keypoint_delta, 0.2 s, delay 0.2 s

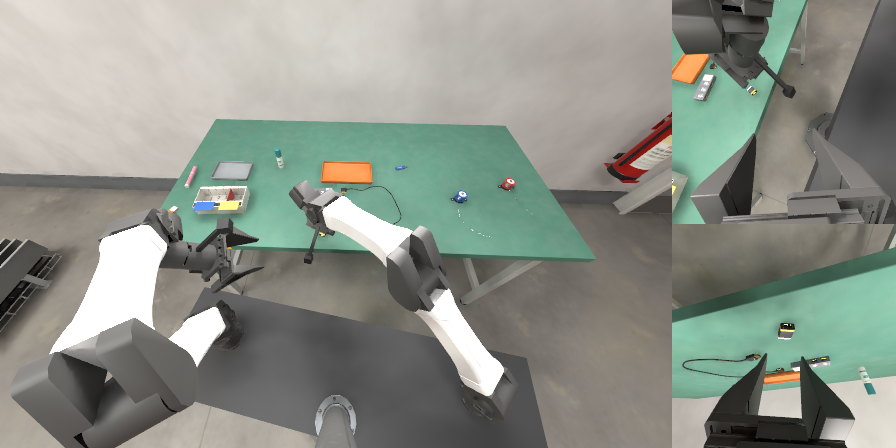R -42 633 427, 11 79 60, -93 -13 35, 44. L -195 493 256, 60 76 26, 33 6 -94, 75. Camera 1495, 0 82 57, 100 0 0

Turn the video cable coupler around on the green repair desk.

R504533509491498510485505492
